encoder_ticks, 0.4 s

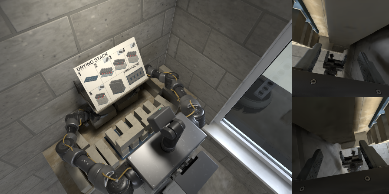R joints 68 32 -80 48 -58 43 21, 639 -207 814, 4 84 -54, -100 5 0, 74. L joints 72 19 -93 58 -34 35 47, 632 17 816, -2 -84 -54, 100 -2 0, 74. Torso joints 694. Base. Camera -63 297 2068, 38 -41 -83, -67 -74 5
2827,2413,1134,2596,1390,2532,2289,74,2863,2262,985,2710,1656,2444,2579,74,694,0,0,2048

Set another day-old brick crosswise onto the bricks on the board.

2817,2369,1077,2503,1421,2589,2256,74,2834,2233,966,2642,1675,2471,2549,74,694,0,0,2048
